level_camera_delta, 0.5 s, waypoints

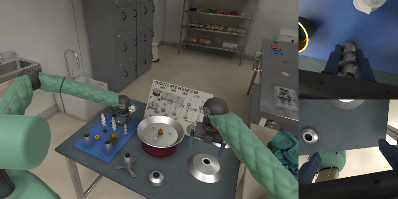R 252 612 579, 0 100 0, 93 0 -36, 110. L -136 840 954, 0 100 0, 44 0 90, 27. Base. Camera 885, 2 54 84, 100 -3 0

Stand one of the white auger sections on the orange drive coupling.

L503451499500500500474 B500500500
